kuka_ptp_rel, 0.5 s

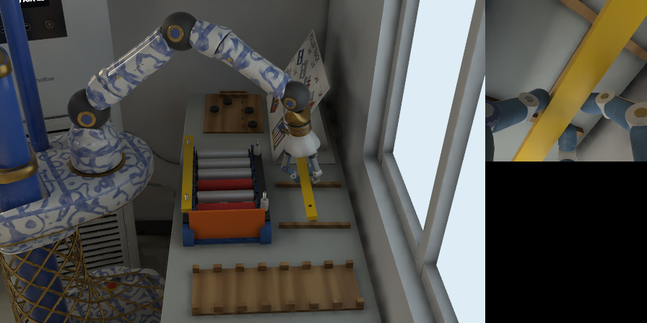R joints 26 44 -24 79 25 52 -27, 518 -375 102, 17 -8 -98, 86 -47 18, 30, tips 0 -26 147, 17 12 146, -19 12 145. Torso joints 492. Base. Camera -302 -1437 1071, 41 71 -57, 87 -50 0

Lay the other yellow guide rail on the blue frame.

PTP_REL {A1 -8.11, A2 -17.40, A3 -2.35, A4 23.44, A5 -4.76, A6 -7.09, A7 1.67}
GRIP(15.6)
